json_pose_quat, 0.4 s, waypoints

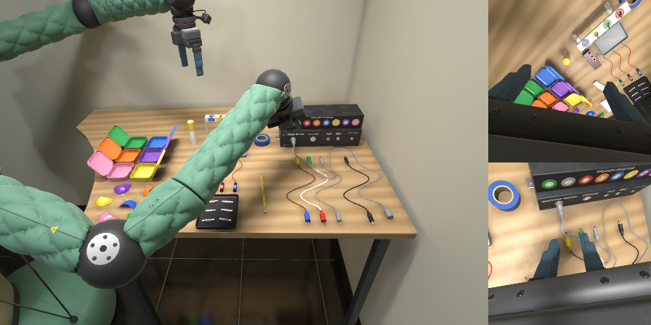R 985 -452 131, 50 19 -84, 75 -57 33, 32. L 813 -140 285, 0 0 -100, 0 -100 0, 110. Camera 472 -1019 573, 41 69 -60, 84 -54 -5
{"right": {"position": [0.985, -0.452, 0.131], "rotation": [0.041, 0.842, 0.462, 0.277], "gripper": 0.032}, "left": {"position": [0.813, -0.140, 0.285], "rotation": [0.001, -1.000, 0.000, 0.001], "gripper": 0.110}}

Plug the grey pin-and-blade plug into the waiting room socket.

{"right": {"position": [0.981, -0.458, 0.137], "rotation": [0.033, 0.844, 0.461, 0.272]}, "left": {"position": [0.814, -0.140, 0.286]}}
